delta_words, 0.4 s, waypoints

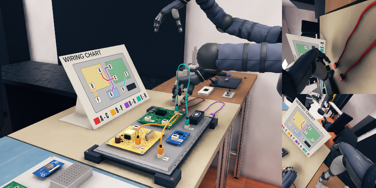R 128 85 1246, 0 100 0, -96 0 28, 96, tips 15 -12 123, 21 106 124, 4 106 125, -13 107 122, -28 104 102. L 169 389 1113, -46 71 -53, 75 -1 -66, 14, tips 15 -27 124, 15 -67 126, 6 -44 74, -10 -40 66, -22 -39 59. Camera 425, 0 31 95, 100 0 0

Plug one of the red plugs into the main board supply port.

R right 0 L left 2 down 23 near 2 tipaway 1 close 1t500500500i501501500m500501500r500500500l500500501
